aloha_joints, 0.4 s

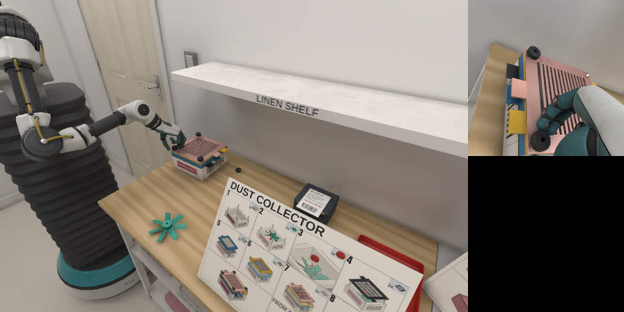R joints -18 33 117 12 -62 33, 367 -371 115, 1 0 -100, 97 -25 1, 31, tips 15 24 125, 24 69 125, 6 70 125, -10 40 66, -21 39 60. Torso joints 452. Base. Camera -13 -1216 647, 55 63 -55, 75 -66 -1
[-0.320, 0.569, 2.045, 0.204, -1.090, 0.573, 0.32, 0.015, 0.024, 0.125, 0.024, 0.069, 0.125, 0.006, 0.070, 0.125, -0.010, 0.040, 0.066, -0.021, 0.039, 0.060, 0.452, 0.000, 0.000, 0.000]

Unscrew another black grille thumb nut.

[-0.074, 0.166, 1.878, -0.433, -1.535, 1.134, 0.22, 0.015, 0.030, 0.125, 0.024, 0.066, 0.126, 0.006, 0.066, 0.126, -0.010, 0.040, 0.066, -0.021, 0.040, 0.059, 0.452, 0.000, 0.000, 0.000]
